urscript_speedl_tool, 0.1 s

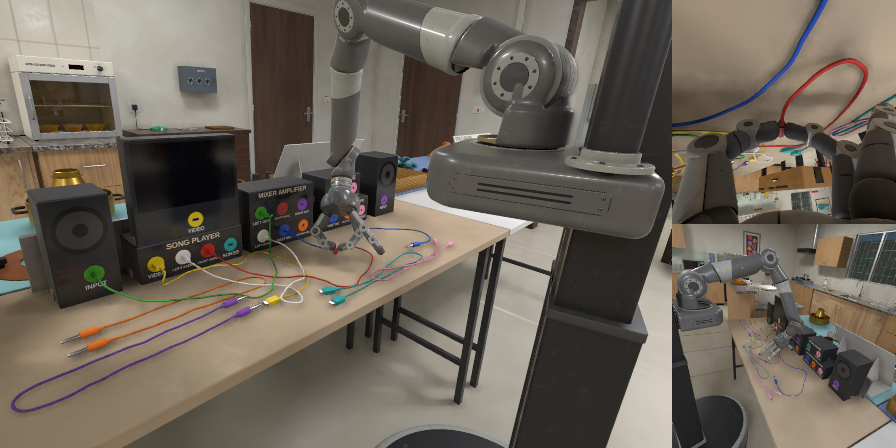R 20 407 972, -2 86 -50, 97 -9 -21, 4, tips 0 -18 158, 30 117 164, 0 10 160, -30 117 164. Base. Camera 437, 1 32 95, 100 -4 0

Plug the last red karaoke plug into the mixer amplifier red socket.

speedl(in_tool([-0.042, 0.009, -0.074, 0.00, 0.00, 0.00]), a=5)
rq_move(255)
set_thumb([0.000, 0.000, 0.000])
set_index([0.000, -0.023, 0.014])
set_middle([0.000, -0.010, -0.003])
set_ring([0.000, -0.016, 0.010])
set_base([0.000, 0.000, 0.00])
